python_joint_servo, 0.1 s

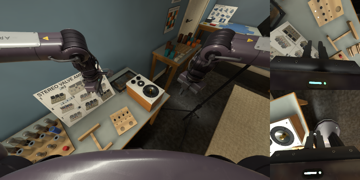R joints 131 56 -127 116 -79 19 21, 429 -270 1090, 0 0 -100, -83 -56 0, 8. L joints 129 44 -124 117 -73 22 68, 431 196 1092, 0 0 -100, -100 0 0, 18. Torso joints 803. Base. Head 0 52. Camera 131 -1 1507, 61 0 -79, 0 -100 0
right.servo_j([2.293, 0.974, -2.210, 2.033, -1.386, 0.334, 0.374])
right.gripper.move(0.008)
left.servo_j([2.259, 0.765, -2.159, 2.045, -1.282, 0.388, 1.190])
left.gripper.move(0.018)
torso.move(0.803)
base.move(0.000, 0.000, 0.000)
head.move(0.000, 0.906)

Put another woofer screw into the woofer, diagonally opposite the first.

right.servo_j([2.235, 0.902, -2.186, 1.974, -1.353, 0.335, 0.481])
right.gripper.move(0.000)
left.servo_j([2.261, 0.768, -2.159, 2.049, -1.283, 0.388, 1.191])
head.move(-0.003, 0.905)
